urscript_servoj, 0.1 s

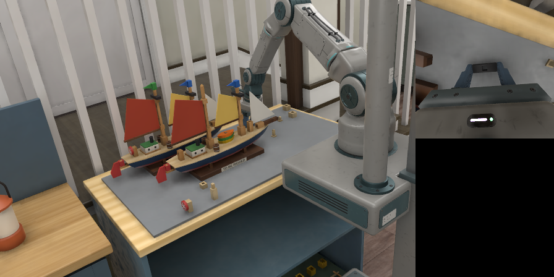R joints 12 55 6 89 3 25 -33, 666 -58 26, 19 8 -98, 37 -93 0, 51. Torso joints 569. Base. Camera -566 868 703, 78 -46 -42, -55 -82 -13
servoj([0.2063, 0.9615, 0.1064, 1.5596, 0.0548, 0.4416, -0.5845])
rq_move(136)
set_torso([0.569])
set_base([0.000, 0.000, 0.0000])

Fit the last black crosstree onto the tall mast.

servoj([0.2065, 0.9420, 0.1067, 1.5659, 0.0550, 0.4543, -0.5826])
rq_move(159)
set_base([0.000, 0.000, -0.0002])
